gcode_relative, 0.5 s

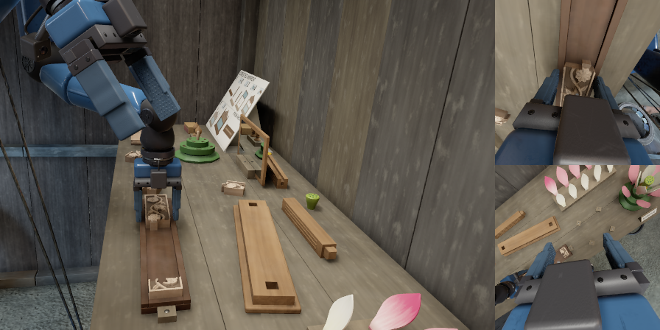R 439 -279 329, 56 -10 -82, -17 -98 0, 94. L 373 79 32, 0 1 -100, -96 -26 0, 68. Base. Camera 543 -712 423, 2 95 -31, 100 0 8

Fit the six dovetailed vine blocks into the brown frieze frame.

T2 G91 G1 X3.0 Y5.1 Z22.7 A0.0 B0.0 C1.0 S67.8
